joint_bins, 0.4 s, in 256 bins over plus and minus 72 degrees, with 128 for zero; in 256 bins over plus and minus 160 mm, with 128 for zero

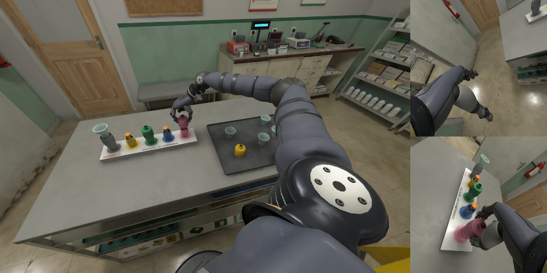R joints 90 60 -97 78 114 -52 -39, 613 -337 136, 1 0 -100, 67 74 1, 42, tips 15 17 124, 24 74 125, 6 75 125, -10 42 56, -22 42 51. L joints -30 68 73 118 85 -98 7, 349 505 295, 0 0 -100, -100 0 0, 96, tips 15 12 123, 21 -106 124, 4 -106 125, -13 -107 122, -28 -104 102. Torso joints 725. Base. Head -41 45. Camera 112 -53 580, 54 -46 -70, -65 -76 0

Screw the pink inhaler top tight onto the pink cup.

124 128 128 127 128 131 126 72 128 128 128 128 128 128 128 128 128 128 128 128 128 128 128 128 128 128 128 128 128 128 255 128 128 128 128 128 128 128 128 128 128 128 128 128 128 128 128 128 128 128 128 128
